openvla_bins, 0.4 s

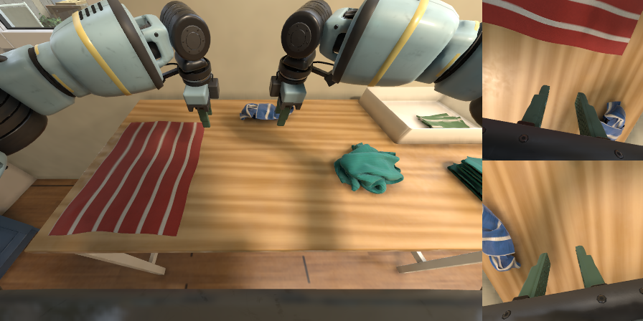R 114 -131 469, -1 49 87, 0 87 -49, 38. L -99 -126 467, 0 49 87, 1 -87 49, 38. Base. Head 0 50. Camera 1248, 0 -64 -77

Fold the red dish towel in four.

128 128 128 128 128 128 89 128 128 128 128 128 128 89 126 178 128 128 128
